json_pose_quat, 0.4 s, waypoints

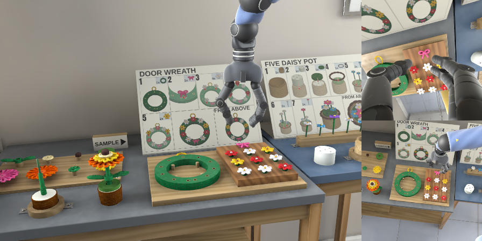R 693 18 135, 2 1 -100, -56 -83 -2, 46, tips 0 -35 176, 15 34 178, -15 34 178. Camera -99 582 442, 87 -40 -30, -43 -90 -5
{"arm": {"position": [0.693, 0.018, 0.135], "rotation": [0.009, -0.956, 0.294, -0.010], "gripper": 0.046, "thumb": [0.000, -0.035, 0.176], "index": [0.015, 0.034, 0.178], "middle": [-0.015, 0.034, 0.178]}}

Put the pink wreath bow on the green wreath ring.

{"arm": {"position": [0.697, 0.009, 0.060], "rotation": [-0.007, -0.953, 0.303, 0.002]}}
